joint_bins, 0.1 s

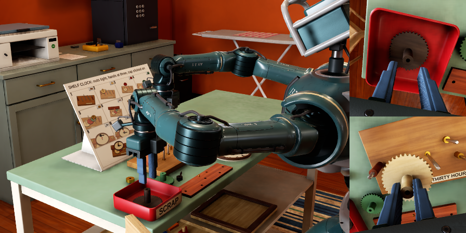R joints 103 -2 -95 57 -76 92 -113, 526 48 125, 0 0 -100, -15 -99 0, 17. L joints 107 62 -102 107 98 -91 35, 435 303 87, -1 0 -100, -15 -99 0, 31. Torso joints 253. Base. Camera -140 1253 604, 44 -85 -30, -89 -46 0

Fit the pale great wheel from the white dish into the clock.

127 129 128 130 127 127 129 0 128 128 128 128 128 128 128 71 128 128 128 128
